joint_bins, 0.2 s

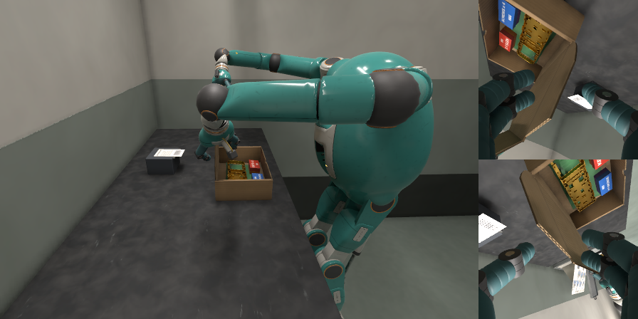R joints 80 72 -59 85 -52 74 57, 519 -202 271, 4 66 -75, -88 38 29, 45, tips 0 -32 146, 12 30 146, -12 30 146. L joints 82 74 -74 83 -43 67 45, 518 226 217, 2 -67 -74, 88 37 -31, 46, tips 0 32 146, 12 -31 147, -12 -31 147. Torso joints 480. Base. Camera 486 882 495, -4 -91 -42, -100 4 1

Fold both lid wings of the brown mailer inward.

119 123 123 132 122 114 132 92 128 128 128 128 128 128 128 128 128 130 122 125 136 123 116 146 92 128 128 128 128 128 128 128 128 128 128 128 128 128
